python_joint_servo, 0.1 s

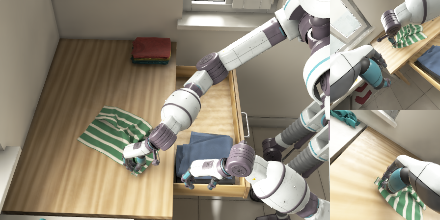R joints 76 -5 -72 64 14 -85 80, 791 241 169, 0 0 -100, 97 -26 1, 0, tips 23 51 152, 30 71 154, 6 70 154. L joints 13 48 20 128 56 -83 4, 530 424 330, 0 0 -100, -97 26 0, 45, tips 22 -25 153, 30 -91 154, 6 -91 155. Torso joints 496. Base. Camera 681 1231 1618, -1 -67 -74, -100 1 1
right.servo_j([1.335, -0.096, -1.256, 1.120, 0.236, -1.475, 1.389])
right.gripper.move(0.000)
right.move_thumb(0.023, 0.051, 0.152)
right.move_index(0.030, 0.071, 0.154)
right.move_middle(0.006, 0.070, 0.154)
left.servo_j([0.229, 0.833, 0.343, 2.241, 0.980, -1.455, 0.065])
left.gripper.move(0.045)
left.move_thumb(0.022, -0.025, 0.153)
left.move_index(0.030, -0.091, 0.154)
left.move_middle(0.006, -0.091, 0.155)
torso.move(0.496)
base.move(0.000, 0.000, 0.000)

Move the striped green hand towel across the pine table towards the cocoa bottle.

right.servo_j([1.340, -0.112, -1.274, 1.096, 0.239, -1.491, 1.439])
right.move_thumb(0.026, 0.078, 0.139)
right.move_index(0.029, 0.051, 0.146)
right.move_middle(0.006, 0.062, 0.150)
left.servo_j([0.228, 0.832, 0.344, 2.240, 0.980, -1.454, 0.064])
